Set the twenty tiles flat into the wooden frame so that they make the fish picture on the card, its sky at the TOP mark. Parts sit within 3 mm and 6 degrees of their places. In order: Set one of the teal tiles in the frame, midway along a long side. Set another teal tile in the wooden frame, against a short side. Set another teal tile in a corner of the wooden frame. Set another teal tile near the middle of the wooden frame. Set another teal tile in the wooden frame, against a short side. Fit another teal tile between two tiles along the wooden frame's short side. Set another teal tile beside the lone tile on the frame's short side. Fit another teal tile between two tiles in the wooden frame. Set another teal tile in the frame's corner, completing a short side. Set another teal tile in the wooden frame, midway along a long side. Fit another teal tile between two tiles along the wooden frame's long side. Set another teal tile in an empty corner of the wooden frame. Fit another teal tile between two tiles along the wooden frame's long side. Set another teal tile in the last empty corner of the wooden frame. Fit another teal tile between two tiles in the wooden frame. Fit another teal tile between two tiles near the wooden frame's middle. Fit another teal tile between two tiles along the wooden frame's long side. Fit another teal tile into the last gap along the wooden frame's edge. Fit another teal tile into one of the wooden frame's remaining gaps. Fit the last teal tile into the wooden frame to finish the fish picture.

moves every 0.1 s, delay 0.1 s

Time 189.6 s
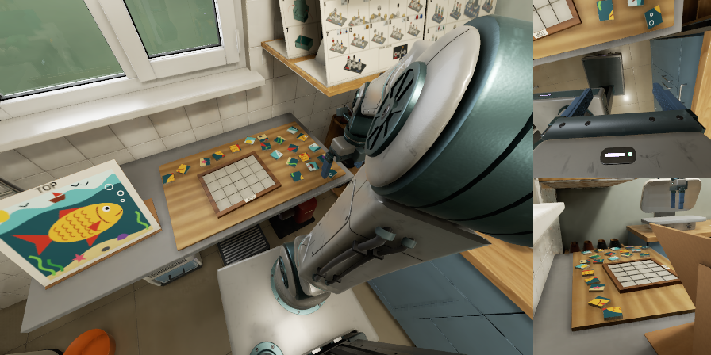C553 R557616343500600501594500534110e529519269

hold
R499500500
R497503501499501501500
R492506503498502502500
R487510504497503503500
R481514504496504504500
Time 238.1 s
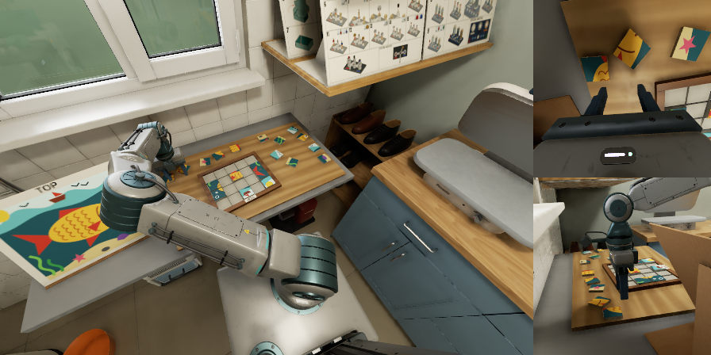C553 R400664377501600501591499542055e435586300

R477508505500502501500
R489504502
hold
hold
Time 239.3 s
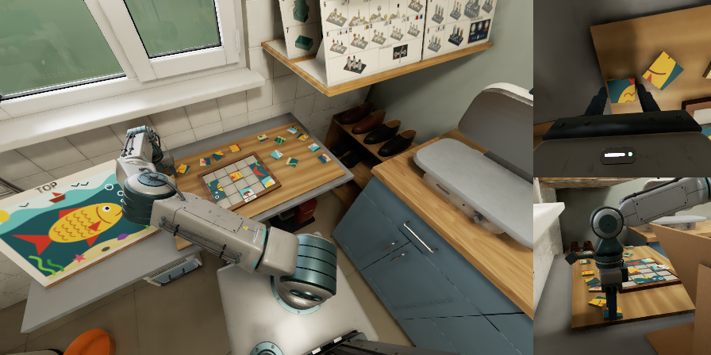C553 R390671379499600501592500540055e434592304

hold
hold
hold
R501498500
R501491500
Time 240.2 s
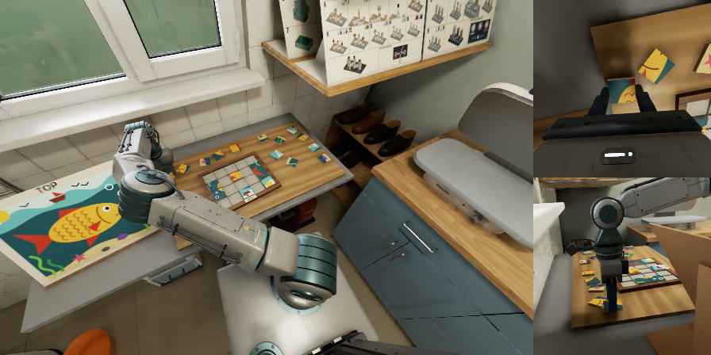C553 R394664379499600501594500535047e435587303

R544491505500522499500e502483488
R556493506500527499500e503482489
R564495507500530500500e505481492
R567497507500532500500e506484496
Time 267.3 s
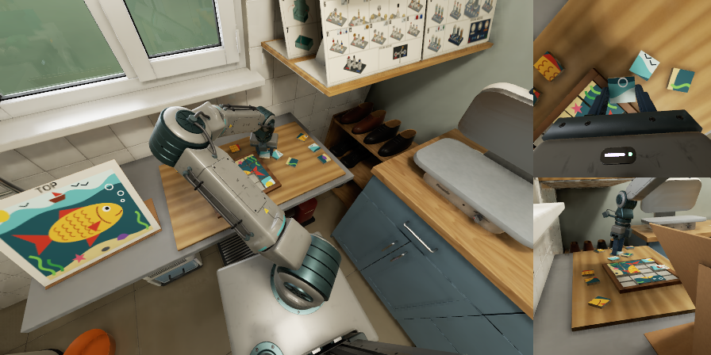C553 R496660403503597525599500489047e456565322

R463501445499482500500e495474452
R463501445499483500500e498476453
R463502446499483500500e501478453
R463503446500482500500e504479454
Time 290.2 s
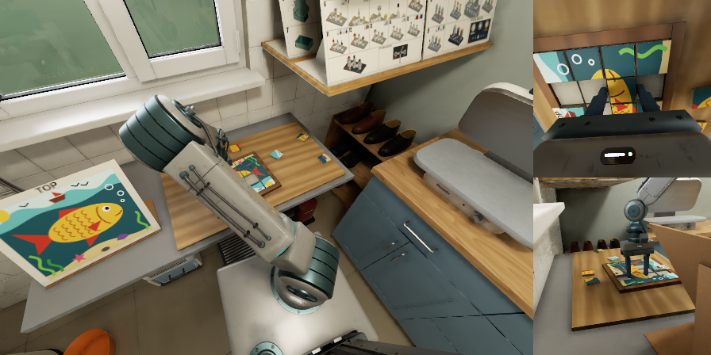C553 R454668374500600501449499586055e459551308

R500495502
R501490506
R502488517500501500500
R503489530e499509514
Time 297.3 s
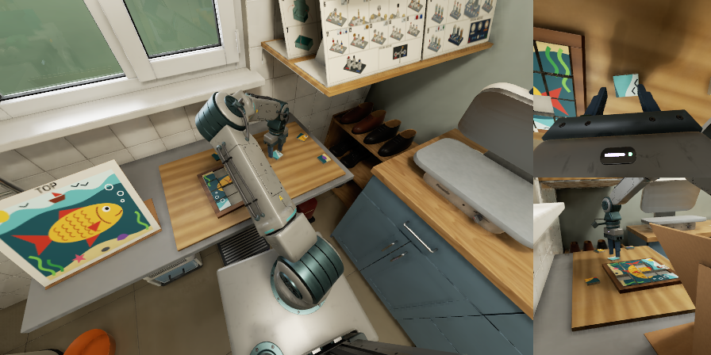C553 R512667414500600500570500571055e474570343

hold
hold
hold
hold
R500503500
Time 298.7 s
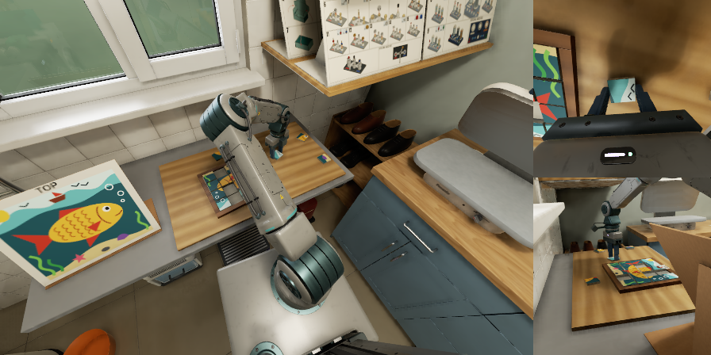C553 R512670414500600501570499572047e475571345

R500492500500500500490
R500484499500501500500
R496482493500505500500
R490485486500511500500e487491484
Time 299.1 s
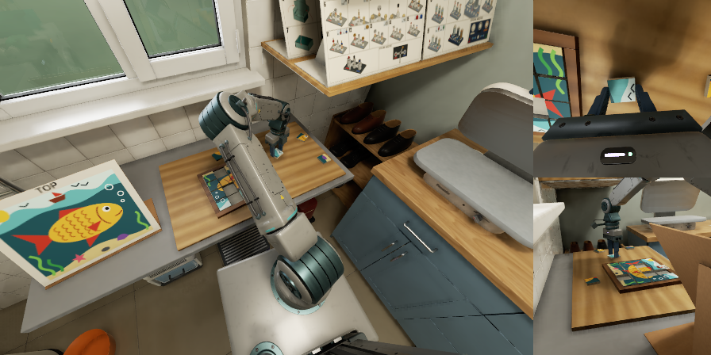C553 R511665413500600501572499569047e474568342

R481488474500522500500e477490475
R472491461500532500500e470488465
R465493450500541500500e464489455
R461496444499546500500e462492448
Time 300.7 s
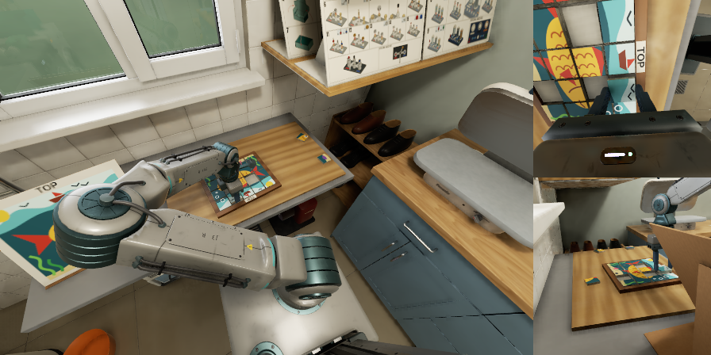C553 R467665352500600501551501414047e439567278

hold
R501503499
R501507499
R501507500
R501505500
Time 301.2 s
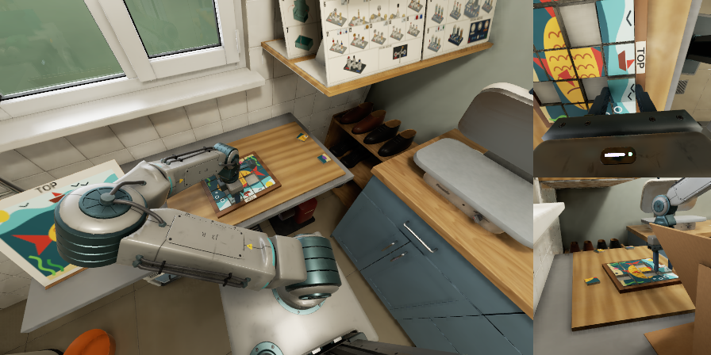C553 R467667352500600501552501414047e439568278

R501503500
R500502500500500500510
R500500500500500500508
hold
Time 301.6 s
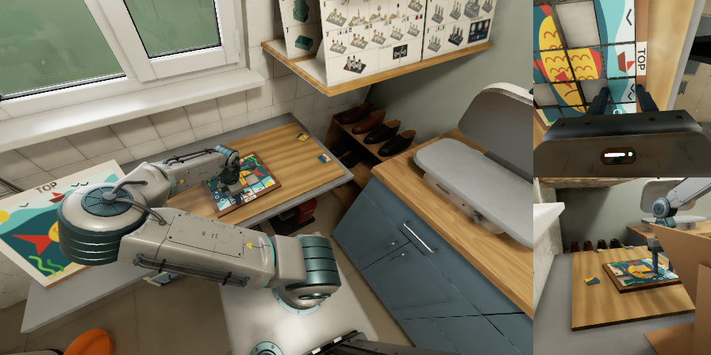C553 R468668352500600501552500414057e439569279

R502495501500501500500e500500500
R505490503500503500500e502498501
R513489507500506500500e503497509
R524490513500510500500e504498520
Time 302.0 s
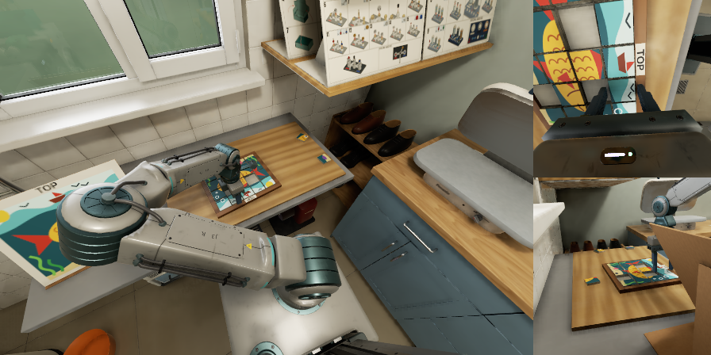C553 R468666352500600501550501413055e439568279

R538492521500516500500e504500533
R548494527500521500500e506503545
R553495530500523500500e510505553
R555496531500524500500e513507555
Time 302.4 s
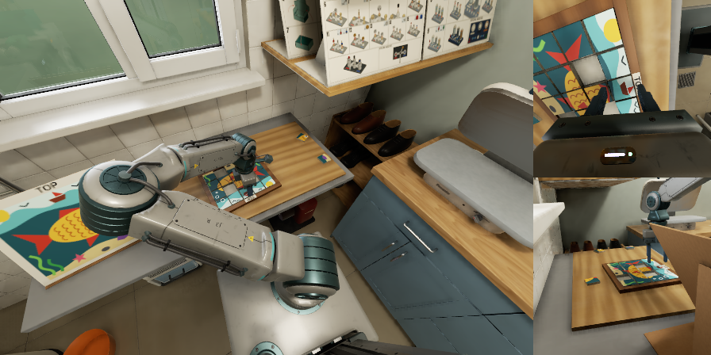C553 R486663362500600500525500403055e442568298

R555497531500524500500e517509556
R555498531500524500500e521510556
R555499532500525500500e525511555
R556499531500525499500e529513553
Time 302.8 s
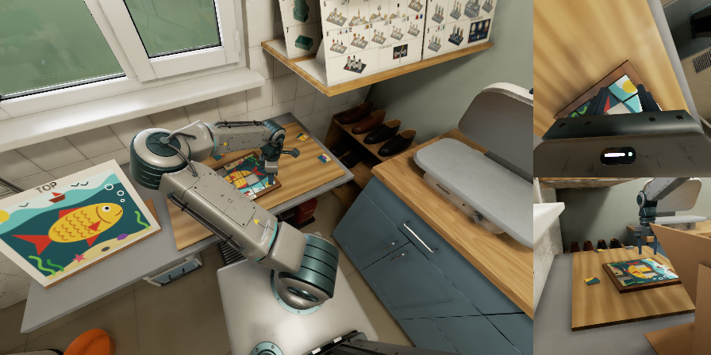C553 R510661375500600500489500401055e451572322

R556500531500524499500e532514550
R555501531501524500500e534515547
R555502531501524500500e538516545
R556502531501524500500e541517542
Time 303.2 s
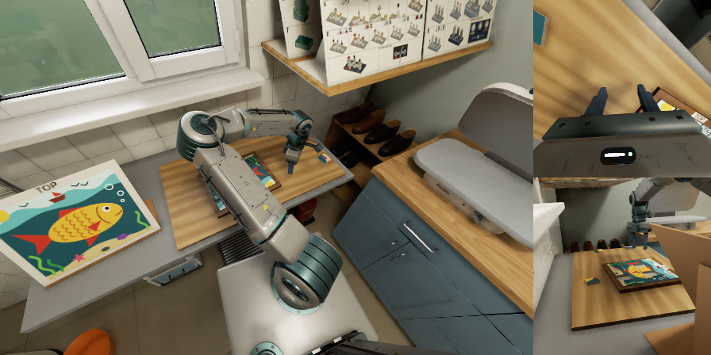C553 R534661388500600500454500411055e466579343

R555503531501524500500e544517538
R554505531501524500500e546518534
R549508528500521499500e544519529
R542510523500518499500e539519523
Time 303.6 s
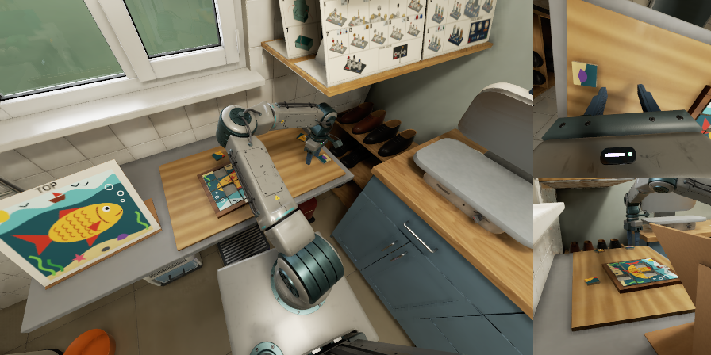C553 R558663401500600500426500433055e486587358

R530509517501513500500e528515515
R518507510501508500500
R507503505501504500500
hold
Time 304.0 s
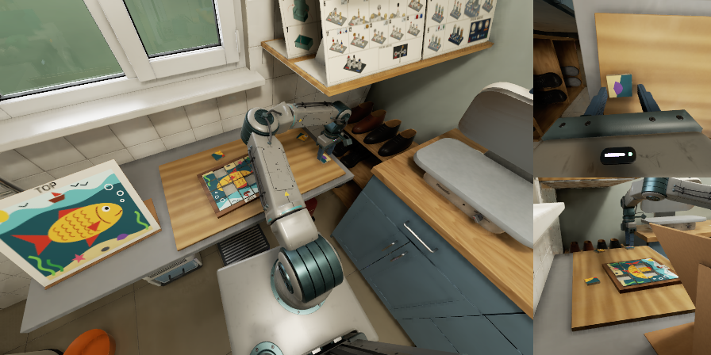C553 R569666407500600500415500447055e495591362

R500500500
hold
hold
R499504500
R499507500
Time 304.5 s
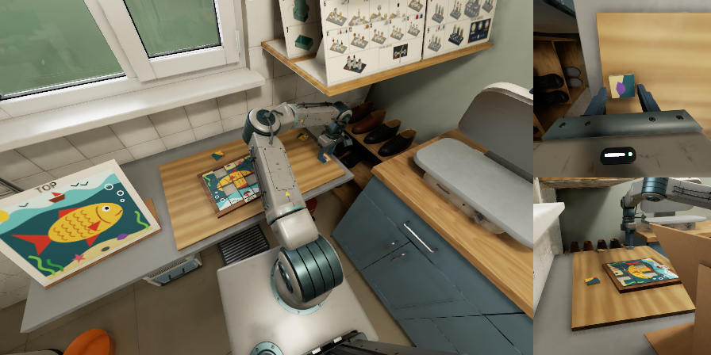C553 R569667408501600501415501447055e495591362

R500508500
R501506500
hold
R500501500500500500486
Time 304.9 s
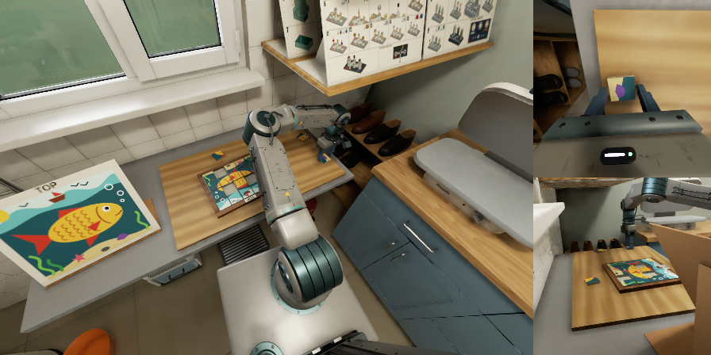C553 R569670408500600500415501447055e495593363

hold
hold
hold
R500499500
R500492500500500500490
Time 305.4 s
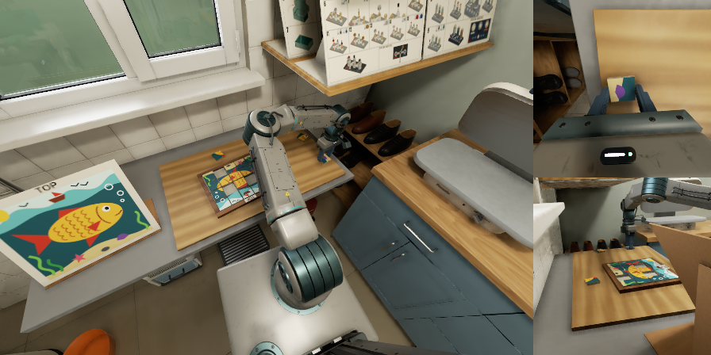C553 R569670408500600500415501447047e495593363

R499484500
R493482499500497500500
R485485497500494500500
R471488494500490500500e474491488
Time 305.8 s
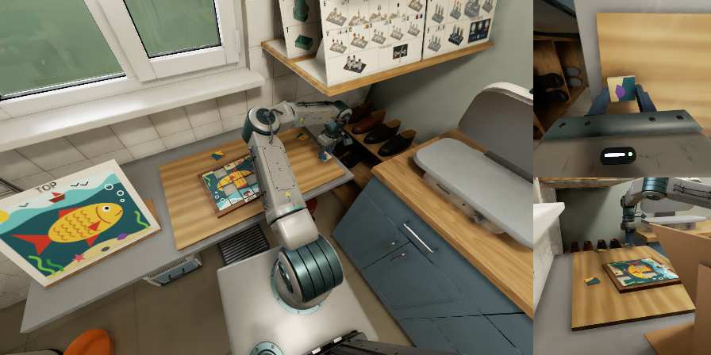C553 R567664407500600501417501444047e492588361

R459492491500485500500e464492483
R447494490500481500500e457489476
R440496488499478500500e456487471
R437497487499477500500e456489468
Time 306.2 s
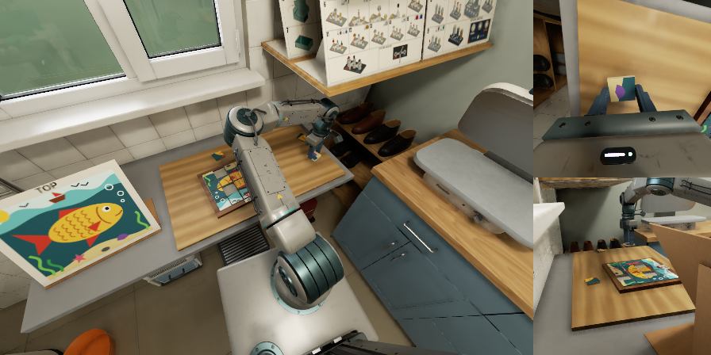C553 R548661404500600501432501426047e475584351

R437497488499477500500e458489465
R438498488500477500500e462489464
R438498487500477500500e466490463
R437499487499477500500e469492462
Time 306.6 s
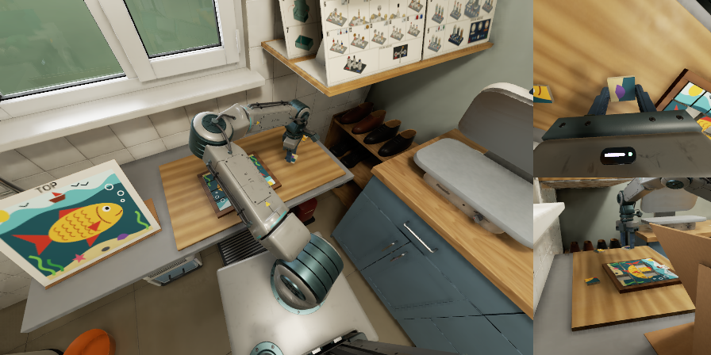C553 R521660399501600501461501408047e458579335

R437500487499477500500e472494463
R438500488500477501500e475494463
R438501488500478501500e478495464
R438502488500478500500e481498465
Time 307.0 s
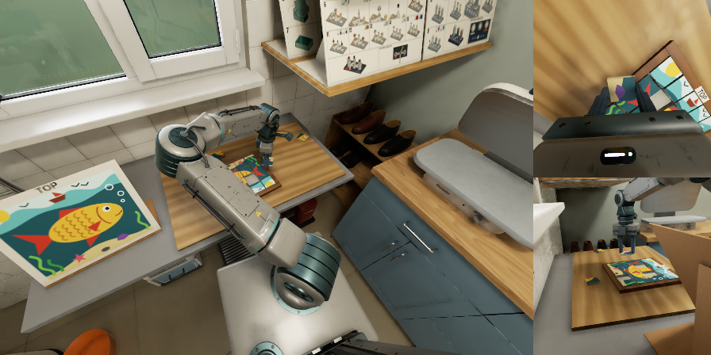C553 R494660393500600501495501400047e447577319

R437503488500477500500e483499467
R437503487500477501500e485500469
R439504488500478501500e487502473
R445507489500479500500e490504478
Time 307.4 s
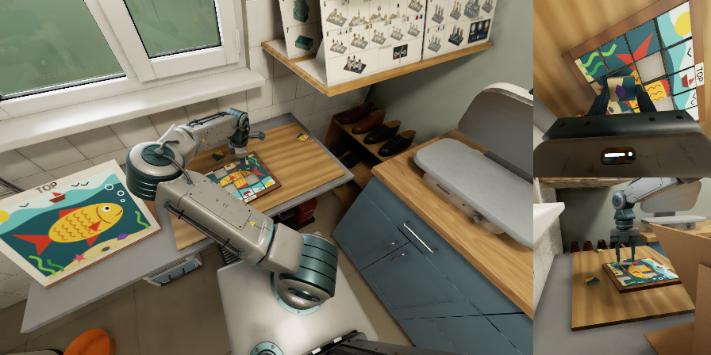C553 R467661388500600501529501404047e440577306

R453509491500482500500e492506484
R466508493500488500500
R480506496500493501500
R491503498500496501500
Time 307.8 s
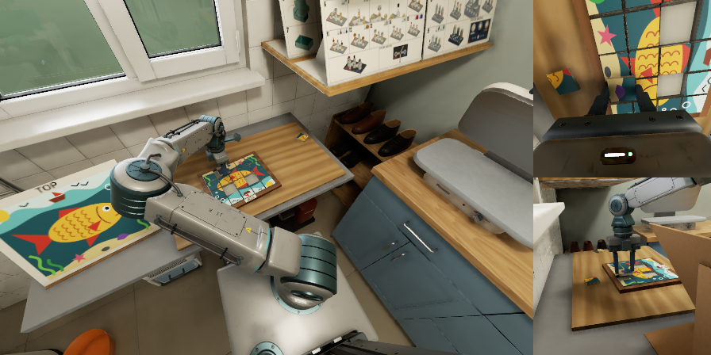C553 R449664385501600501550500413047e438579301

hold
hold
hold
hold
R500504501
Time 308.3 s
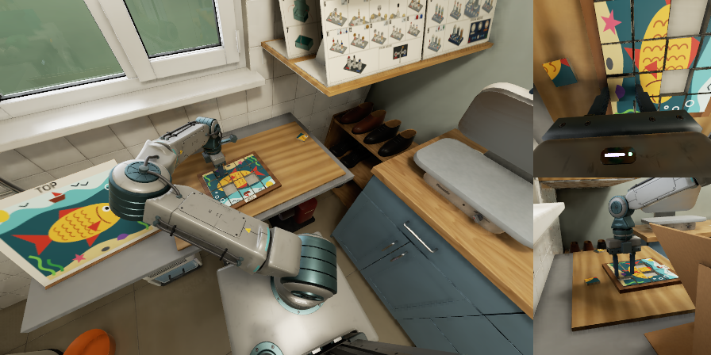C553 R448665384500600501552501414047e438579301

R499507501
R499506501
R499503501
hold
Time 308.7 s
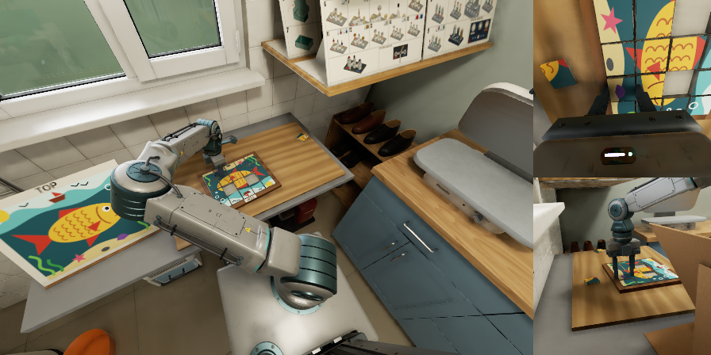C553 R447667385500600501552501414047e437580301

R500500500500500500510
R500500500500500500508
hold
hold
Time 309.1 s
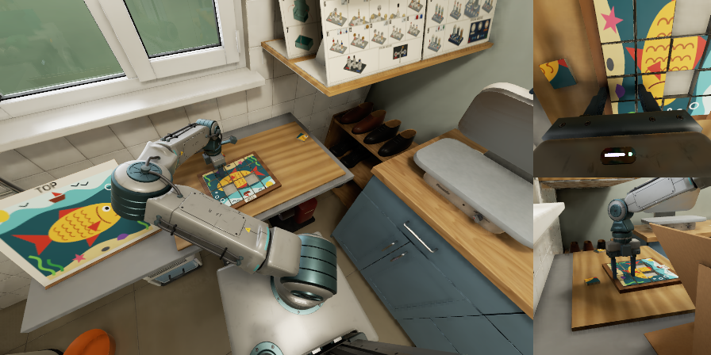C553 R447667385500600501552501414055e437580302

R500499500
R500496501
R499492504
R497491513500498500500
R495492524500496500500e504506518
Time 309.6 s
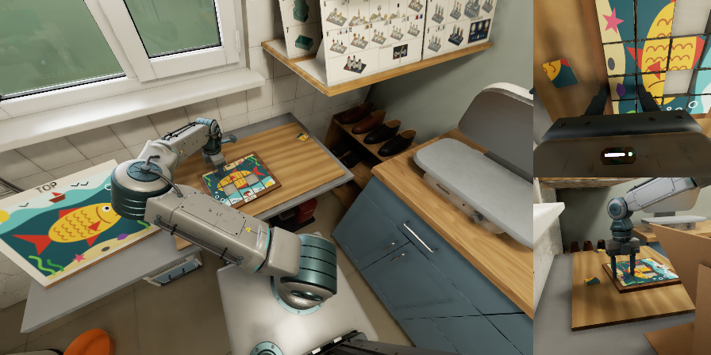C553 R447665386500600501552501414055e438580303

R492494536500495500500e507512530
R489497545500494500500e511516538
R489503545500493500500e513519541
R491509540500494500500e513521537
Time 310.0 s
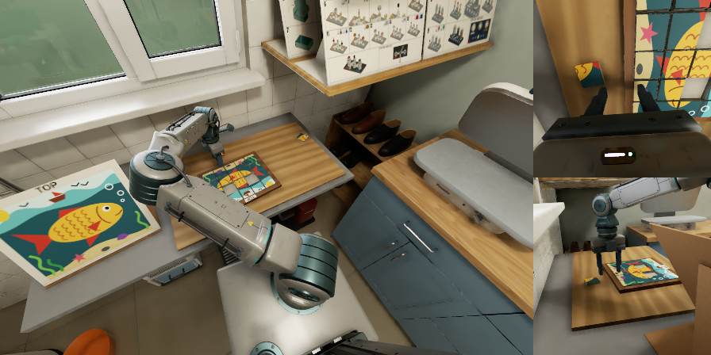C553 R444663400500600501558500418055e441584314

R493510529500496501500
R496508518501497501500
R498504508
hold
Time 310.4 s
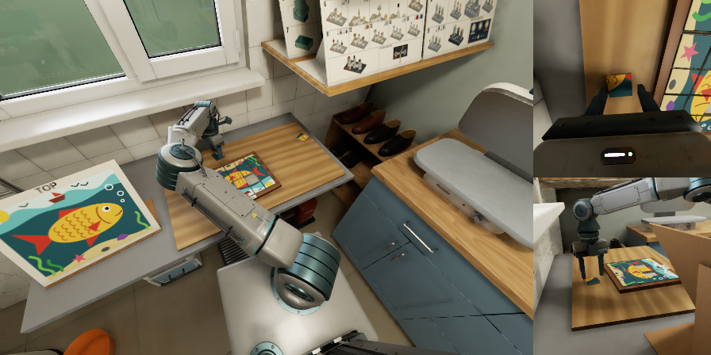C553 R441667413500600501563500423055e446592326

hold
hold
hold
R500504500
R500507500
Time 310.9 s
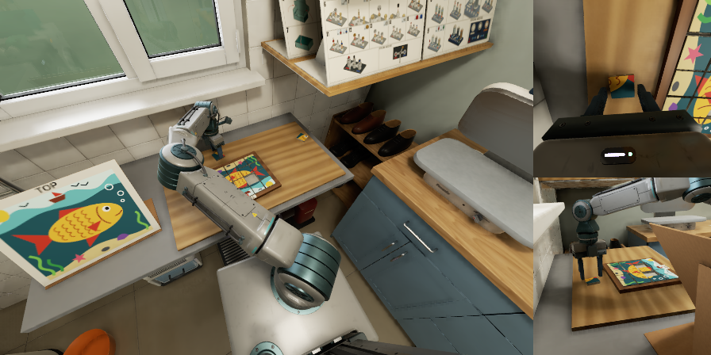C553 R441667413500600501563501423055e446592326

R500508500
R500506500
R500504500
R501502500500500500486
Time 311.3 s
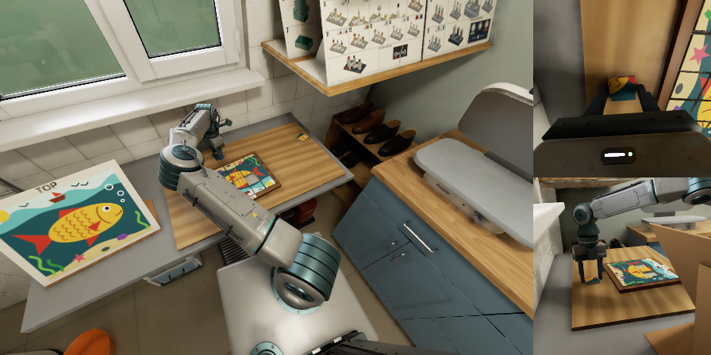C553 R440670413500600501563501423055e446593327

R501500500
hold
hold
R500498500
R500491500500500500490
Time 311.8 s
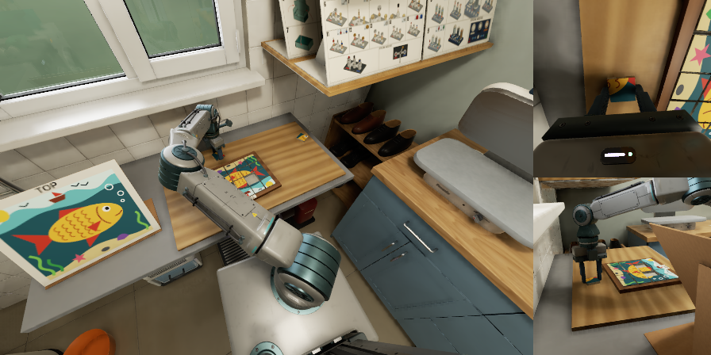C553 R441670413500600501563501423047e446593327

R501484499500499500500
R505482495500495500500
R512485490499489500500e498487489
R523489480499479500500
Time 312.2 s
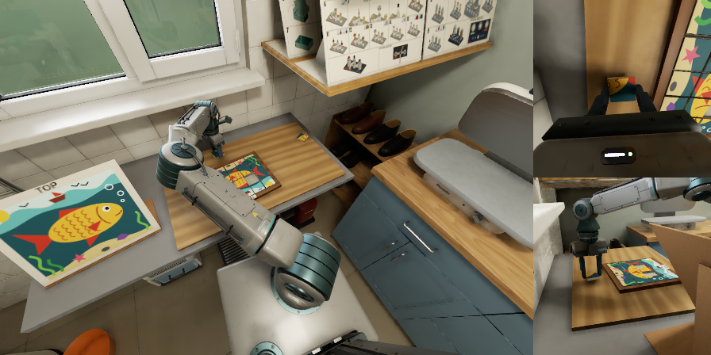C553 R441665413500600501566501425047e446589325

R533491472500469500500
R542493463500460500500
R548497458500455499500e505462475
R551500457500452499500e510462478
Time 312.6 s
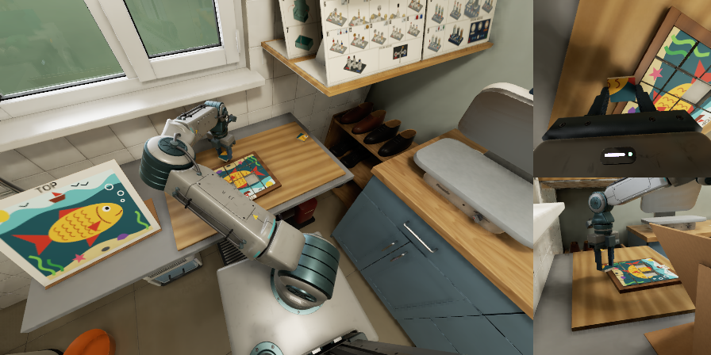C553 R457661399499600501594501467047e446573314

R550502457500453499500e515462484
R545506460499457499500e518466489
R539508466499463499500e518472495
R528508476500473499500
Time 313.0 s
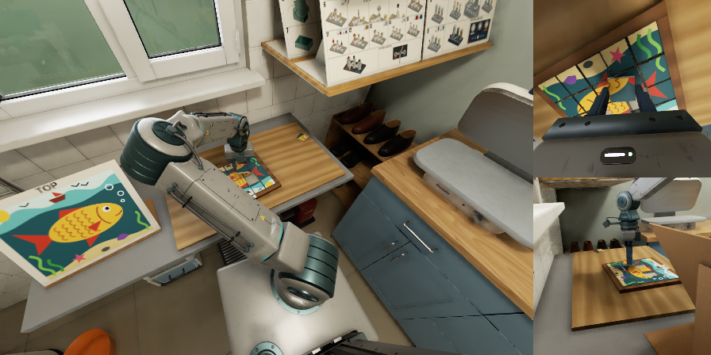C553 R477663382499600501595500532047e453558309

R517506486500484499500
R508504494500492499500
hold
hold
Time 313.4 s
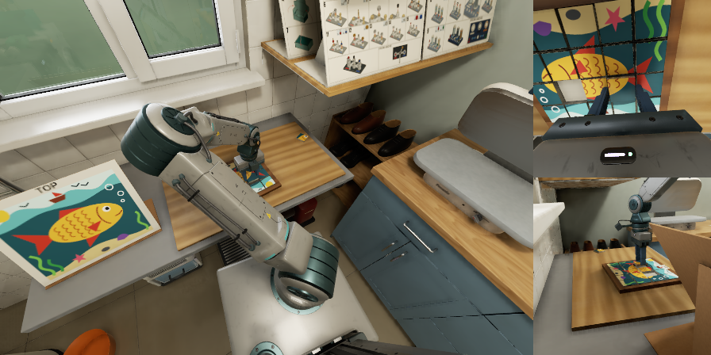C553 R483665376500600501586499552047e456555309

R500499500
hold
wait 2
R500504499
R501508499
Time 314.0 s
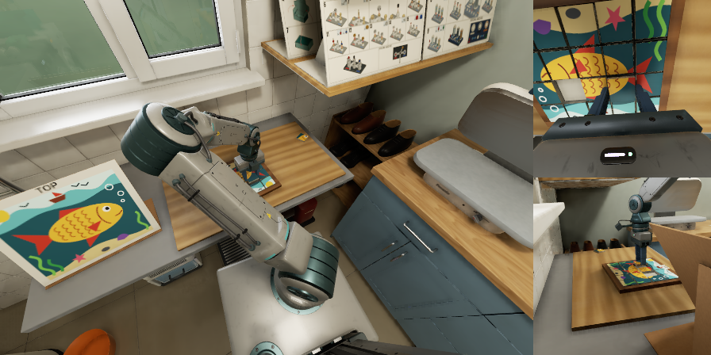C553 R483665376500600501586499551047e456556309

R501507499
hold
R500500500
R500500500500500500510
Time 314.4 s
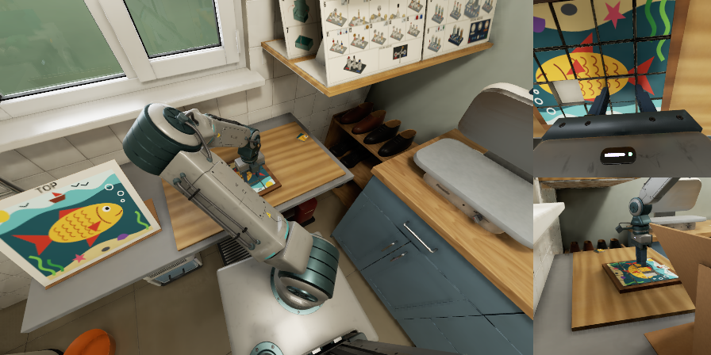C553 R483668376500600501586499551047e456556310

R500500500500500500508
hold
hold
R500499501
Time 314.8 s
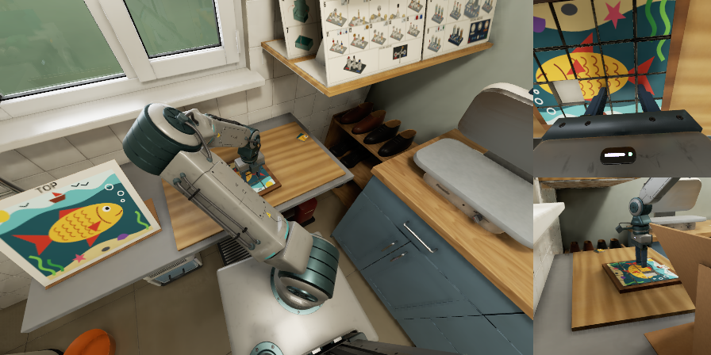C553 R483668376500600501586499551055e456556310

R501496502500501500500
R504492504500502500500
R511491512500506500500
R520491522500511500500e505507518
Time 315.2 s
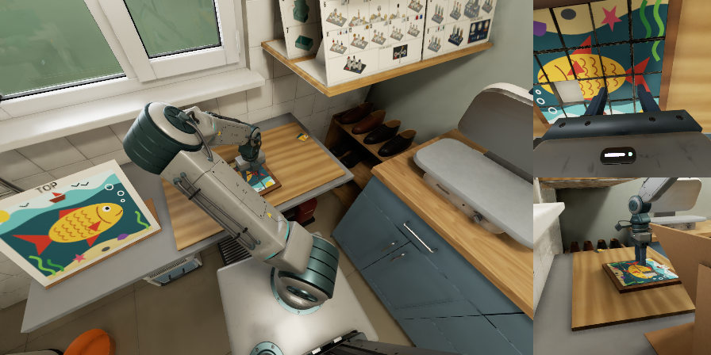C553 R485665378500600501588499548055e457556312

R531492535500516500500e507514530
R539493544500520500500e512519540
R544495549500522500500e518522546
R546497550500523500500e522524547
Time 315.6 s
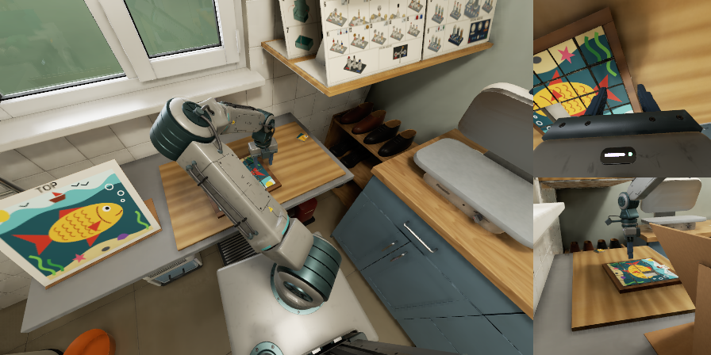C553 R501662395501600500598499522055e462563327

R546498551500524500500e526526547
R546499551501524500500e530528546
R546501551501524500500e535529544
R545502551501524500500e541531542
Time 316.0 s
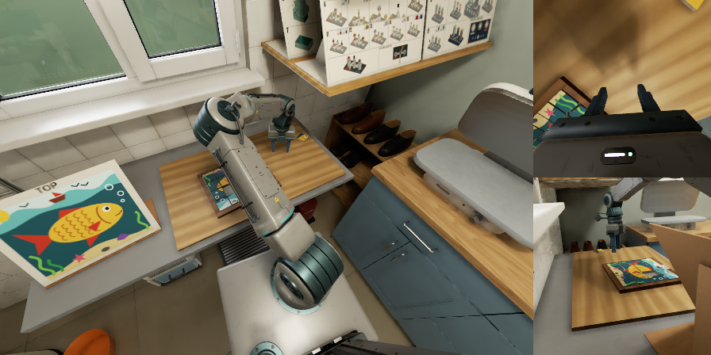C553 R521661417501600500599499486055e475575347

R545503551501524500500e546533540
R545505550501523500500e551534536
R541508546501521500500e554534531
R535511540501518501500e553534524
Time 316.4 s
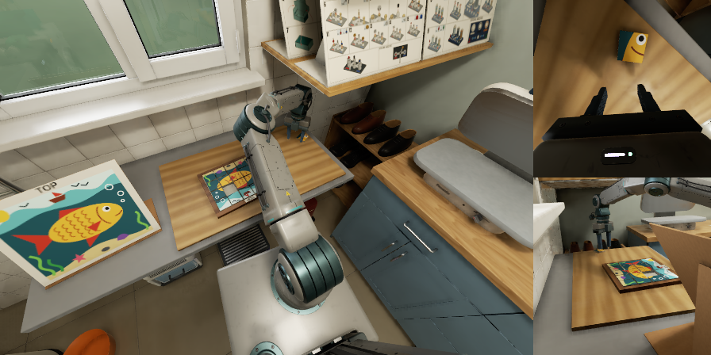C553 R540663438501600499589499454055e496590362

R524510528501513501500
R514507517501508500500
R505503508
R501501503501501500500
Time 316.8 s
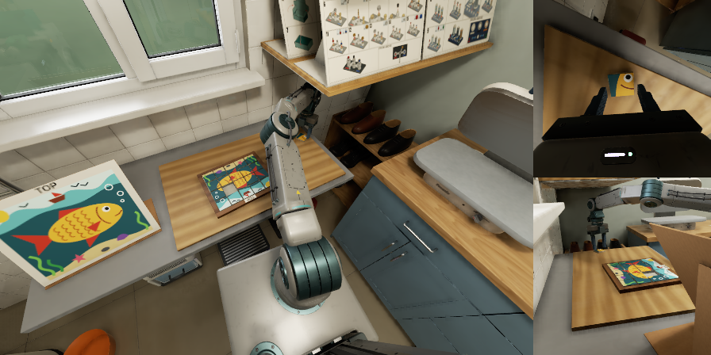C553 R548667446501600500581499442055e509598367

R500500501
hold
hold
R500503500
R500507500
